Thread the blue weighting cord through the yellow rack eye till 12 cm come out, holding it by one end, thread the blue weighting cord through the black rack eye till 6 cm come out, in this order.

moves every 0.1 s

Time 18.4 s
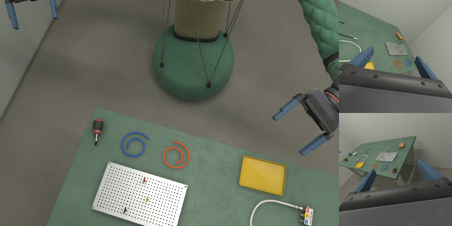C570 R405685386524529407403511478110e380764517 L581690301423530443436462567110e675764402

R501498501500500500460 L501499501
R511506493501497502460
R525518479504492504460
R535525470505488506460
R537526469505487507460
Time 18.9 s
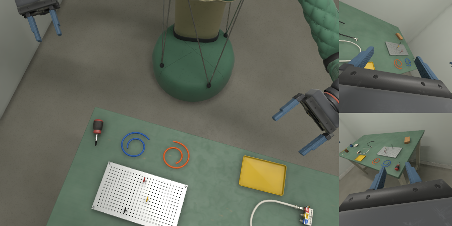C570 R413691378532535412405507469051e375759514 L581690301423530443436462567110e675764402

R538527469506487507463
R538527469506488506500
R537527470506488506500e471460473
R537527470506487506500
R532523474505488506500
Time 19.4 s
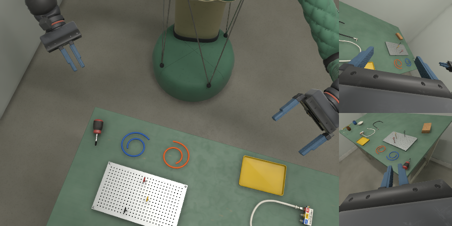C570 R433707360546549426415501448014e361741501 L581690301423530443436462567110e675764402

R526519478504491505500
R523516482503492504500e482462472
R522516483503492504500e489476468
R521515483503493504500e505510460
R521514483503493504500e519538455
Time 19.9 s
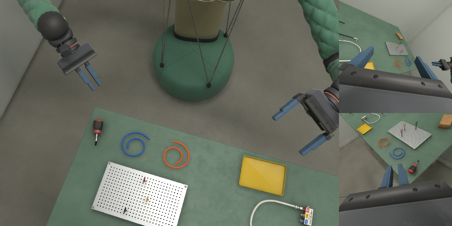C570 R447718348553558438425498434014e356730485 L581690301423530443436462567110e675764402

R522515482504492504500e521537454
R526519478504491504500e520527450
R531523474505489505500e522524444
R534525472505488506500
R535525471505488507500 L501498501
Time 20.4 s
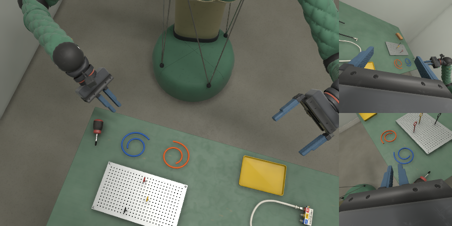C570 R462731334557568454439498421014e367745459 L581690301423530443436462567110e675764402

R534527473505488507500
R530528476505489506500
R524530484504491505500
R520531490503493504500
R511521496502496502500
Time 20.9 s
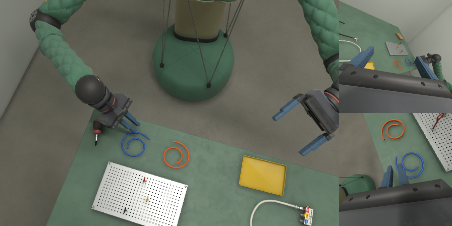C570 R476747324557576470454500411014e379752439 L581690301423530443436462567110e675764402

hold
hold
R500498501
hold
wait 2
R499497502
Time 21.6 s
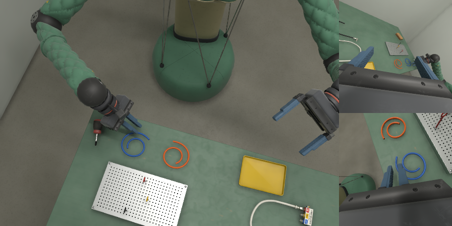C570 R476748324557577471454500411014e380752438 L581690301423530443436462567110e675764402

hold
R500498501
hold
hold
R506506498
R511513496
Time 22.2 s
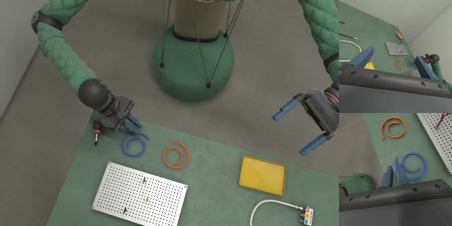C570 R478750324557576471454500411014e380753438 L581690301423530443436462567110e675764402

R513515495
R510514496
R507511498
R503509500
hold
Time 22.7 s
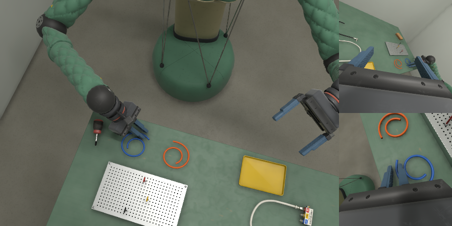C570 R482757322557576471454500411014e384756437 L581690301423530443436462567110e675764402

R500501501
R500499501500500500486
hold
hold
hold
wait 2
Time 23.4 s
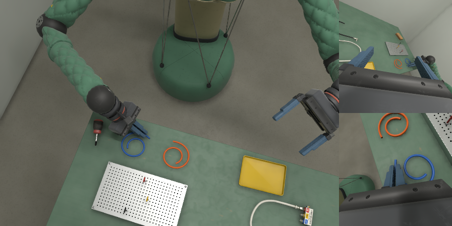C570 R482757322557576471454500411004e384757437 L581690301423530443436462567110e675764402

R500494497 L482508493497505496460
R499488493 L465518486494510492460
R498484487e508499485 L457522482494512491460
R497482484499500499500e510500483 L458522483494512491460
R497482481498500498500e509498482 L458521483493513491460
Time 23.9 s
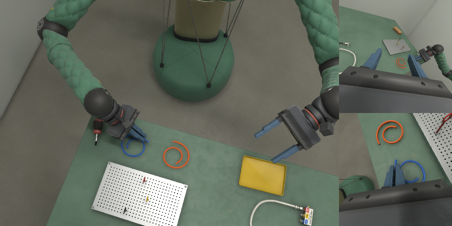C570 R481751316558576470455500411004e386755432 L564699294419535454444476579069e667762394

R496485479499500498500e509498482 L459521483493513491460
R496486477499500498500 L460521483493512491475
R496489476498500498500 L460521483494511491500
R496491475498500498500 L460521483494512491500e468493476
R496492475499500498500 L460521483493512491500e466493476
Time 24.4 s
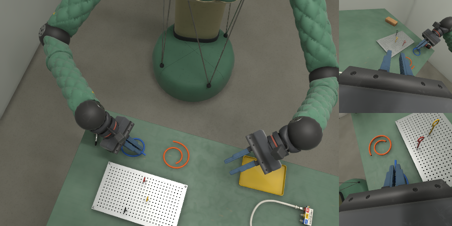C570 R479746303561573469455500411004e390754423 L542711284416545468462494592022e653759381

R496493475499500498500 L460521483493512491500e467491477
R497493475498500498500 L461521483493512491500e466488476
R498494475498501498500 L462521483494511491500e466486477
R498495474 L461521483494511491500e463485477
R498496474499500498500 L461521482493512491500e462484478
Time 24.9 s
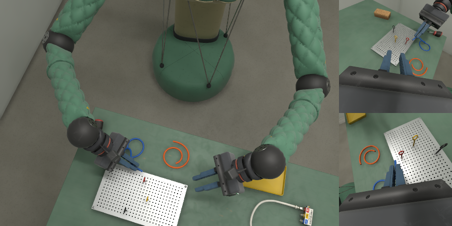C570 R477744289564570468455500411004e395752414 L520724273419556481484510598022e636752369

R499497474499500498500 L461522482493512490500e460483478
R500498475498500498500 L463521483493511490500
R501498475 L466520485494511491500
R502497476498500499500 L471521489494510493500
R504498479499501498500 L477522493495507495500
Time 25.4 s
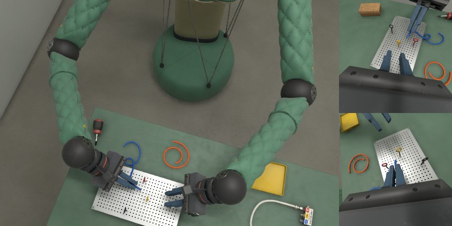C570 R476743275566567467455500410004e402750405 L500737264426567491509522597022e618743359

R505499482 L483523497496505495500
R505499486499500499500 L488520500497504496500
R504499494 L495511501499503498500
R502498499 L498503502
hold
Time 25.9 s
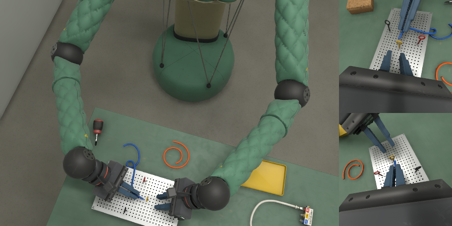C570 R478744268568565466455500411004e406749402 L494746263430571494517525595022e613743358

L501498501
hold
hold
L501497501
R502498501 L502496501
hold
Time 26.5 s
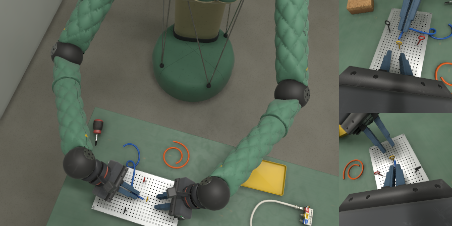C570 R478744268568565466455500411004e406749401 L494745263430571494517525595022e613742358

hold
hold
R503497502 L499499502
R505496503 L497499502
R506496502 L496500502
R507498500 L496499502
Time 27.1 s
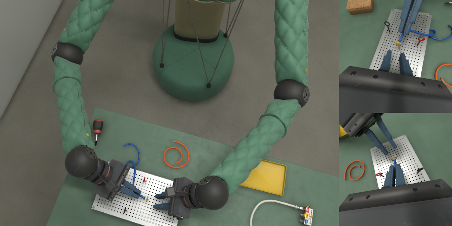C570 R479743269568565466455500411004e406749401 L493745263430571494517525595022e612742358

R507499498 L496500502
R507499498 L496499502
R506499498 L496500502
R507499498 L496499502
R507498498 L496499502
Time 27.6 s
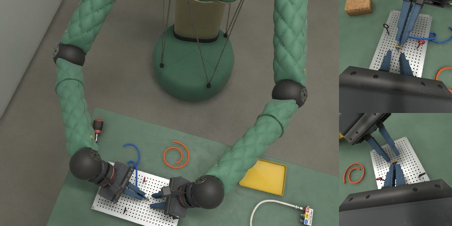C570 R483744268568565466455500411004e408749400 L490746264430571494517525595022e610743358

R507498498 L496499502e488502501
hold
hold
hold
hold
L501498501499500500478
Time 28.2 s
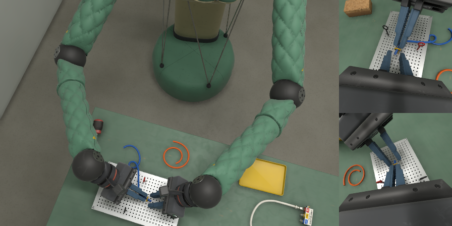C570 R484744267568565466455500411004e409749399 L489747264430571493517525595022e609743358

hold
hold
hold
hold
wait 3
R501498501500500500518
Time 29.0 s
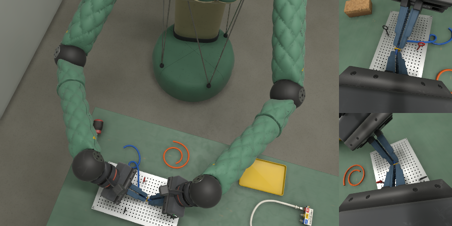C570 R484744267568565466455500411004e409749399 L489747264430571493517526595005e609743358

hold
hold
hold
R501494501500500501500 L505498500
R502486500499499502500 L512498498
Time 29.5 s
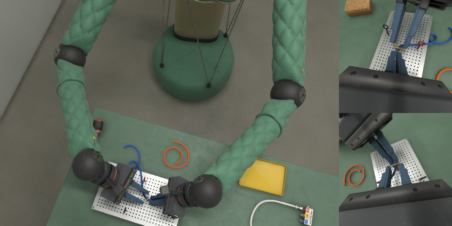C570 R484742267567566466455500411022e409749399 L490747264430571493517526595005e610743358

R509484498497496504500 L519497496
R521490495495492507500e518491481 L525495495498500501500
R528497493494490510500e522491478 L528494494497500501500
R530499492493489511500e522489477 L530494493497500501500
R526500492494492508500e520491481 L528495494498500500500
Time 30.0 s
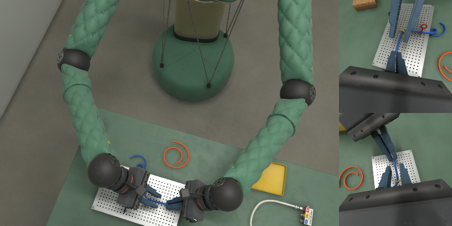C570 R496740263562572469471485406022e415744391 L504745261429570490516530594005e618744360

R525501493497496504500e521496484 L527494494497500500500
R522504494 L528493494497500500500
R522505494 L530494493497500501500
R520506495 L522495495
R520506494 L511497498
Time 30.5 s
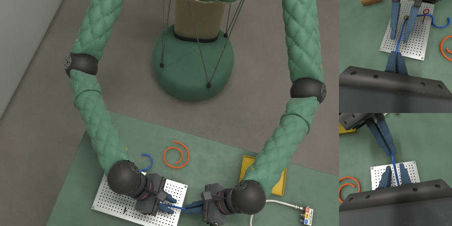C570 R508743259561573469473483405022e423743385 L517743257428569487516534593005e628743361

R515504495
R507501499 L500498501
hold
hold
R500498501
L501498501
